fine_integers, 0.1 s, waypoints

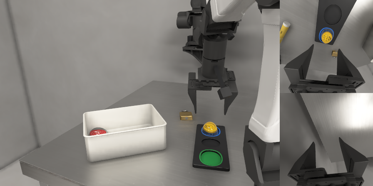R 396 -296 120, 0 -3 -100, -1 100 -3, 75. L 248 89 72, 12 -23 -97, 92 40 2, 75. Camera 40 694 338, 56 -76 -32, -81 -58 -5
39643,-29586,12026,-233,31372,-534,7500,24842,8853,7193,15923,24321,-1834,7500

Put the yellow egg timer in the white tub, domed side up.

39644,-29582,12026,-234,31372,-534,7500,24455,9053,4722,15957,24346,-1817,6810
